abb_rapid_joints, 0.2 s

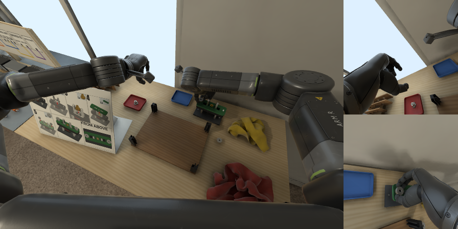R joints 81 21 -99 87 49 -97 123, 528 -127 100, 1 0 -100, 61 -79 0, 19, tips 13 30 124, 24 63 125, 6 65 125, -10 42 56, -22 42 51. L joints 82 50 -86 122 30 -65 71, 516 130 252, 35 -7 -93, -91 21 -36, 26, tips 15 -18 125, 15 -75 126, 6 -43 74, -10 -40 66, -21 -39 60. Torso joints 344. Base. Head 2 55. Camera 70 4 624, 56 2 -83, 4 -100 0
T_ROB_R: MoveAbsJ [80.6,20.6,-99.3,87.2,49.2,-96.6,123.0], vmax, fine, tool0;
T_ROB_R: g_MoveTo 18.9;
T_ROB_R: Set_thumb [13.1,29.9,123.9];
T_ROB_R: Set_index [23.8,62.8,125.3];
T_ROB_R: Set_middle [6.3,64.8,125.1];
T_ROB_R: Set_ring [-10.0,42.0,56.4];
T_ROB_R: Set_little [-21.9,41.9,51.2];
T_ROB_L: MoveAbsJ [82.3,49.5,-85.6,121.5,30.4,-65.3,70.8], vmax, fine, tool0;
T_ROB_L: g_MoveTo 26.0;
T_ROB_L: Set_thumb [14.9,-18.2,124.7];
T_ROB_L: Set_index [15.4,-75.2,125.7];
T_ROB_L: Set_middle [6.1,-43.2,74.0];
T_ROB_L: Set_ring [-9.9,-40.3,66.0];
T_ROB_L: Set_little [-21.4,-38.9,59.9];
Set_torso [343.9];
Set_base [0.0,0.0,0.0];
Set_head [2.1,55.1];

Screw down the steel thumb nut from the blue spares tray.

T_ROB_R: MoveAbsJ [79.9,17.7,-98.1,82.2,52.5,-101.1,129.1], vmax, fine, tool0;
T_ROB_R: g_MoveTo 20.0;
T_ROB_R: Set_thumb [13.1,28.3,123.9];
T_ROB_R: Set_index [24.4,63.3,125.3];
T_ROB_R: Set_middle [6.3,65.8,125.1];
T_ROB_R: Set_ring [-10.4,41.6,56.9];
T_ROB_R: Set_little [-21.3,41.2,51.8];
T_ROB_L: MoveAbsJ [82.2,49.6,-85.7,121.6,30.2,-65.3,71.0], vmax, fine, tool0;
T_ROB_L: g_MoveTo 26.1;
T_ROB_L: Set_thumb [15.0,-18.0,124.7];
T_ROB_L: Set_middle [5.7,-43.2,73.4];
T_ROB_L: Set_ring [-9.9,-40.3,65.3];
T_ROB_L: Set_little [-21.2,-38.9,60.0];
Set_torso [345.2];
